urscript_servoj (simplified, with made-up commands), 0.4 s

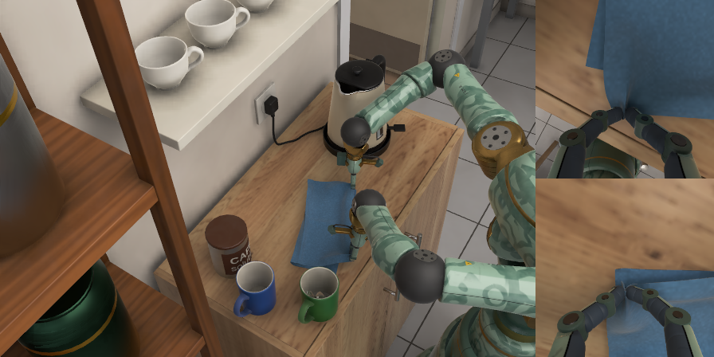R joints 69 95 -80 118 84 -73 -47, 287 -369 32, 0 0 -100, 32 95 1, 0, tips 0 -5 96, 0 5 96. L joints 102 -14 -112 82 -92 66 -9, 348 -168 33, 17 -5 -98, -29 -96 0, 0, tips 0 5 97, 0 -6 97. Torso joints 313. Camera 586 568 1130, -7 -67 -74, -98 18 -8
right: servoj([1.2080, 1.6523, -1.3995, 2.0510, 1.4628, -1.2825, -0.8248])
right: rq_move(255)
right: set_thumb([0.000, -0.005, 0.096])
right: set_index([0.000, 0.005, 0.096])
left: servoj([1.7835, -0.2424, -1.9479, 1.4393, -1.5978, 1.1487, -0.1633])
left: rq_move(255)
left: set_thumb([0.000, 0.005, 0.097])
left: set_index([0.000, -0.006, 0.097])
set_torso([0.313])

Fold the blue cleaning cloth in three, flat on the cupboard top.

right: servoj([1.4884, 1.7415, -1.4612, 2.1070, 1.5583, -1.4840, -0.9267])
right: set_thumb([0.000, 0.010, 0.089])
right: set_index([0.000, -0.014, 0.085])
left: servoj([1.9173, -0.1982, -1.8460, 1.5829, -1.5198, 1.1735, -0.0334])
left: set_thumb([0.000, -0.002, 0.093])
left: set_index([0.000, 0.004, 0.092])
set_torso([0.314])
